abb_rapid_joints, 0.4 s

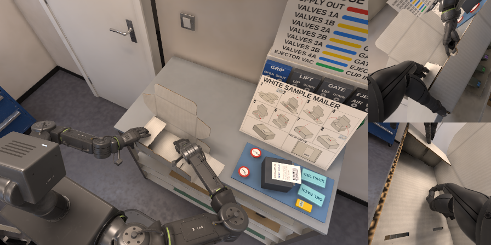R joints 62 47 -81 106 63 -45 9, 498 -94 827, 2 3 -100, 61 79 4, 0, tips 27 66 79, 24 93 102, 4 33 53, -8 32 49, -18 31 46. L joints 46 49 -74 139 3 -73 59, 435 83 893, 40 -1 -92, -82 44 -36, 81, tips 13 10 103, 18 -90 104, 0 -87 105, -11 -91 102, -24 -88 86. Torso joints 687. Base. Camera 104 -388 1838, 46 30 -84, 49 -87 -5
T_ROB_R: MoveAbsJ [61.5,47.4,-81.0,106.4,63.0,-44.9,8.6], vmax, fine, tool0;
T_ROB_R: g_MoveTo 0.0;
T_ROB_R: Set_thumb [27.3,65.7,79.4];
T_ROB_R: Set_index [24.4,92.6,101.8];
T_ROB_R: Set_middle [4.3,33.5,53.5];
T_ROB_R: Set_ring [-8.3,32.0,49.0];
T_ROB_R: Set_little [-18.5,31.1,45.5];
T_ROB_L: MoveAbsJ [45.7,49.4,-74.4,139.2,2.9,-73.0,58.7], vmax, fine, tool0;
T_ROB_L: g_MoveTo 80.6;
T_ROB_L: Set_thumb [12.7,10.3,103.3];
T_ROB_L: Set_index [17.8,-90.0,103.8];
T_ROB_L: Set_middle [-0.2,-86.9,105.3];
T_ROB_L: Set_ring [-11.2,-90.5,102.2];
T_ROB_L: Set_little [-23.5,-87.8,85.8];
Set_torso [687.0];
Set_base [0.0,0.0,0.0];

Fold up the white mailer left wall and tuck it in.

T_ROB_R: MoveAbsJ [61.6,46.3,-81.8,105.0,63.1,-46.2,8.2], vmax, fine, tool0;
T_ROB_R: Set_thumb [27.2,65.7,79.4];
T_ROB_R: Set_index [24.3,84.2,104.5];
T_ROB_R: Set_middle [4.2,33.4,53.4];
T_ROB_R: Set_ring [-8.3,32.1,49.0];
T_ROB_R: Set_little [-18.3,31.1,45.7];
T_ROB_L: MoveAbsJ [55.4,56.2,-78.6,133.7,23.9,-53.5,39.3], vmax, fine, tool0;
T_ROB_L: g_MoveTo 71.0;
T_ROB_L: Set_thumb [12.8,10.6,103.3];
T_ROB_L: Set_index [17.6,-88.6,104.6];
T_ROB_L: Set_middle [6.7,-66.3,106.3];
T_ROB_L: Set_ring [-10.7,-90.5,102.2];
T_ROB_L: Set_little [-23.3,-87.9,86.0];
Set_torso [687.8];
Set_base [0.1,-0.1,0.0];
